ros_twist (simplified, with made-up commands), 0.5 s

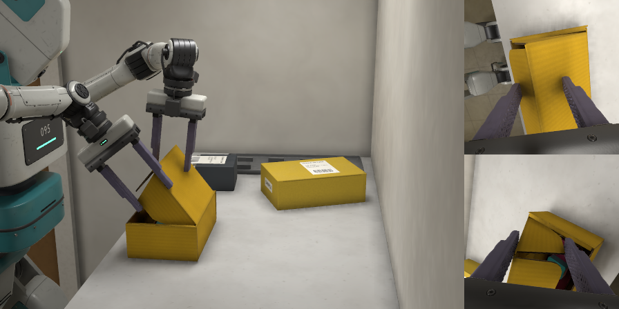R 453 -146 950, 59 11 -80, -78 -18 -60, 71. L 455 2 973, -13 -1 -99, 99 1 -13, 65. Base. Camera 856 -1391 1411, -17 94 -28, 98 18 -1

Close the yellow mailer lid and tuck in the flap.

right_twist: {linear: {x: 0.001, y: 0.001, z: 0.000}, angular: {x: 0.00, y: 0.00, z: -0.01}}
right_gripper: {position: 0.110}
left_twist: {linear: {x: 0.008, y: -0.001, z: -0.007}, angular: {x: 0.00, y: -0.19, z: 0.00}}
left_gripper: {position: 0.055}
cmd_vel: {linear: {x: 0.000, y: 0.000}, angular: {z: 0.000}}
